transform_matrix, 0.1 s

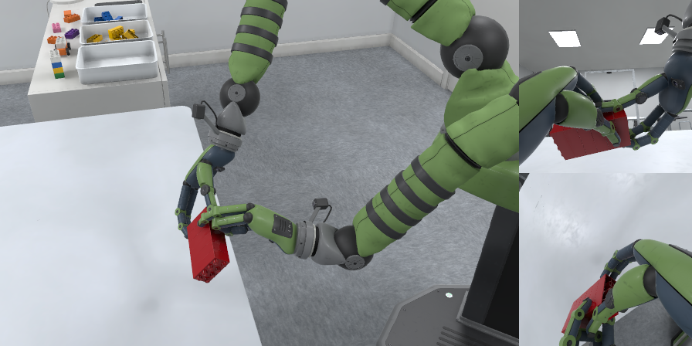R 517 -558 155, 71 53 -47, 10 -73 -68, 71, tips 15 -4 145, 23 82 145, 6 83 144. L 519 -541 155, 23 -90 -37, -51 21 -83, 17, tips 16 -19 148, 15 -66 144, 6 -36 76. Camera 1077 -101 759, -70 -43 -57, -52 86 -1
right matrix: 0.701 0.099 0.706 0.517 -0.433 -0.728 0.532 -0.558 0.567 -0.679 -0.467 0.155; gripper: 0.071; thumb: 0.015 -0.004 0.145; index: 0.023 0.082 0.145; middle: 0.006 0.083 0.144
left matrix: -0.827 -0.512 0.232 0.519 -0.381 0.209 -0.901 -0.541 0.412 -0.833 -0.368 0.155; gripper: 0.017; thumb: 0.016 -0.019 0.148; index: 0.015 -0.066 0.144; middle: 0.006 -0.036 0.076

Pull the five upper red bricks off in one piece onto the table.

right matrix: 0.700 0.100 0.707 0.517 -0.433 -0.728 0.532 -0.559 0.568 -0.678 -0.466 0.155; gripper: 0.056; thumb: 0.016 0.015 0.148; index: 0.021 0.063 0.141; middle: 0.006 0.075 0.143
left matrix: -0.827 -0.513 0.231 0.520 -0.382 0.210 -0.900 -0.539 0.413 -0.833 -0.369 0.154; gripper: 0.002; thumb: 0.015 -0.037 0.147; index: 0.017 -0.044 0.137; middle: 0.007 -0.035 0.073
